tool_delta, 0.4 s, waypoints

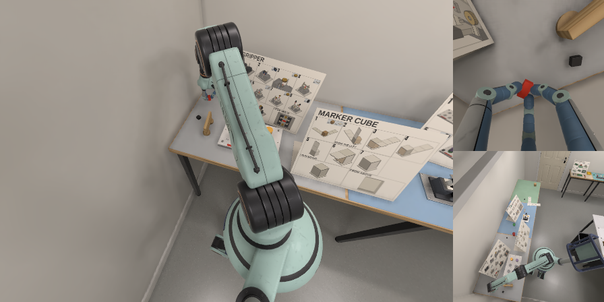R -104 631 763, -5 99 13, -98 -3 -18, 14, tips 0 -21 147, 9 7 147, -11 7 147. Base. Head -63 57. Camera 708, 0 84 54, 100 0 0

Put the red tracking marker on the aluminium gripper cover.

R495482425490460537486t500508497i497494498m501496499 B500500500 E500500
